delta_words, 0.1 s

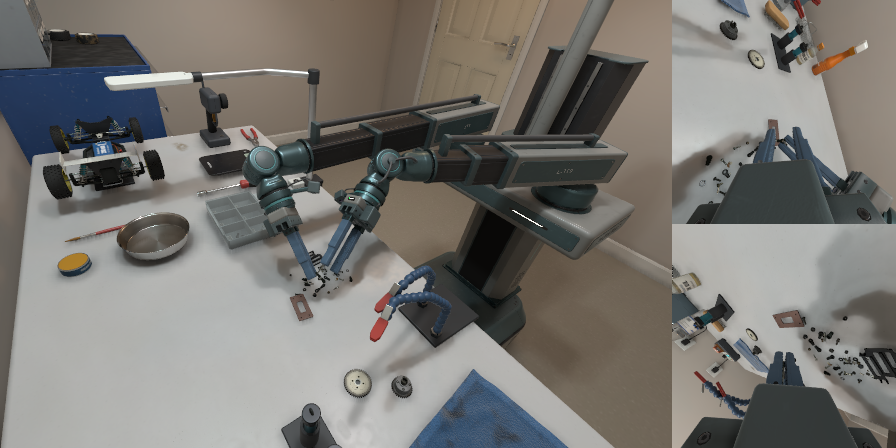R -11 471 451, 49 66 -57, 20 55 81, 4. L 30 444 454, -43 55 -71, -59 -77 -24, 24. Camera 1277, 5 61 79, 100 -9 0

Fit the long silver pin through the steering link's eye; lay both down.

R right 1 close 4 L right 9 up 12 near 2 tipnear 1 tipleft 5
